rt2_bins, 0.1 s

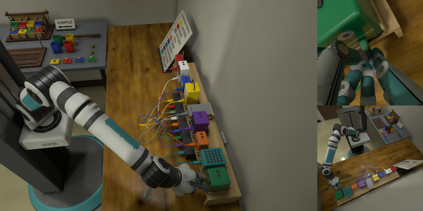R 693 -389 111, 63 5 -77, -77 -4 -64, 0, tips 0 -9 141, 10 0 151, 3 4 150, -7 1 149, -11 -5 152. Base. Camera 509 -632 906, 9 62 -78, 99 -13 1

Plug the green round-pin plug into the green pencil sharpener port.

0 127 128 128 128 128 128 221 128 128 128 128 128 128 128 128 128 128 128 128 128 128 128 128 128 128
